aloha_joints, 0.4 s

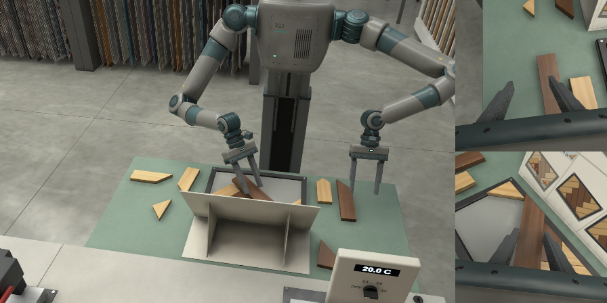R joints 27 31 -43 113 -141 70 5, 603 -88 903, 44 44 -79, 71 -70 1, 54. L joints 74 60 -106 123 -144 64 83, 567 318 922, 47 1 -88, 4 -100 0, 76. Torso joints 836. Base. Camera 1749 7 1953, -78 -13 -61, -17 99 0
[1.300, 1.045, -1.852, 2.153, -2.506, 1.111, 1.444, 0.60, 0.474, 0.543, -0.751, 1.968, -2.463, 1.226, 0.095, 0.42, 0.836, 0.000, 0.000, 0.000]

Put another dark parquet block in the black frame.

[1.300, 1.045, -1.852, 2.153, -2.506, 1.111, 1.444, 0.60, 0.458, 0.541, -0.755, 1.957, -2.467, 1.207, 0.090, 0.37, 0.836, 0.000, 0.000, 0.000]
